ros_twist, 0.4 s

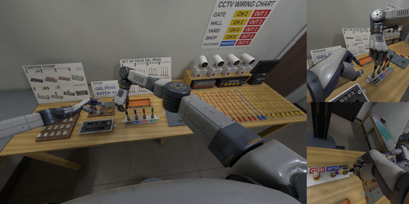R 543 120 138, 0 0 -100, -81 58 0, 3, tips 15 37 124, 24 56 126, 6 56 125, -10 40 64, -21 39 57. L 533 249 175, 3 -73 -68, -92 24 -30, 10, tips 15 -29 124, 15 -64 125, 7 -44 74, -10 -40 66, -21 -39 60. Base. Head -7 49. Camera 127 -9 656, 66 -8 -75, -12 -99 0

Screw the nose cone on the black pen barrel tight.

right_twist: {linear: {x: -0.001, y: -0.001, z: -0.001}, angular: {x: 0.00, y: 0.00, z: -1.06}}
right_gripper: {position: 0.000}
right_thumb: {thumb_x: 0.000, thumb_y: 0.000, thumb_z: 0.000}
right_index: {index_x: 0.000, index_y: 0.000, index_z: 0.000}
right_middle: {middle_x: 0.000, middle_y: 0.000, middle_z: 0.000}
right_ring: {ring_x: 0.000, ring_y: 0.000, ring_z: -0.008}
right_little: {little_x: 0.000, little_y: 0.001, little_z: -0.006}
left_twist: {linear: {x: 0.000, y: 0.000, z: 0.000}, angular: {x: 0.00, y: 0.00, z: 0.00}}
left_gripper: {position: 0.010}
left_thumb: {thumb_x: 0.000, thumb_y: 0.000, thumb_z: 0.000}
left_index: {index_x: 0.000, index_y: 0.000, index_z: 0.000}
left_middle: {middle_x: 0.000, middle_y: 0.000, middle_z: 0.000}
left_ring: {ring_x: 0.000, ring_y: 0.000, ring_z: 0.000}
left_little: {little_x: 0.000, little_y: 0.000, little_z: 0.000}
cmd_vel: {linear: {x: 0.000, y: 0.000}, angular: {z: 0.000}}
head: {pan: 0.00, tilt: 0.00}
